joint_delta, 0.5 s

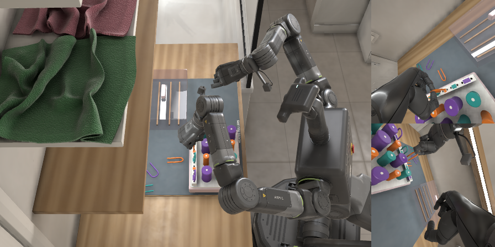R joints 149 42 -79 112 -92 91 -154, 499 -141 1045, 33 -32 -89, 78 62 7, 17, tips 17 24 106, 17 70 108, 6 43 75, -10 40 66, -21 39 60. L joints 147 23 -95 84 99 -105 78, 551 103 985, -26 -1 -97, -90 -37 24, 0, tips 18 -38 106, 19 -53 108, 7 -45 63, -10 -43 56, -22 -42 51. Torso joints 85. Base. Camera 345 879 2328, 16 -53 -83, -97 -24 -3

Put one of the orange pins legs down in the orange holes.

R455555537336643514483501t500499500i500500500m500500499r500500500l500500500 L497502500508498503503500t501496499i501505497m500500500r500500500l500500500 B500500500
